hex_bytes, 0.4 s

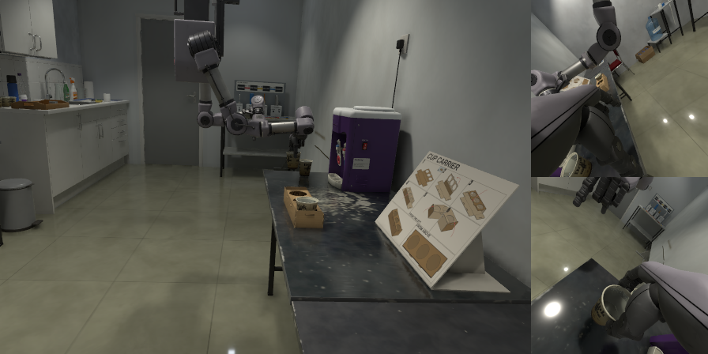R 157 313 1704, 1 100 0, -13 0 99, 52, tips 14 16 124, 24 82 125, 5 83 125, -12 43 56, -28 40 51. L -40 268 1852, 1 99 -14, -8 14 99, 71, tips 15 12 123, 26 -105 125, 5 -44 74, -11 -40 66, -27 -37 59. Base. Camera 1192, 1 25 97, 100 -5 0

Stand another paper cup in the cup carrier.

86F4B673F7F17F99E89F48008008008008008008007EA7FD800800800800800800800800800800800800417800800800800800800800800800800800800800800800800800800
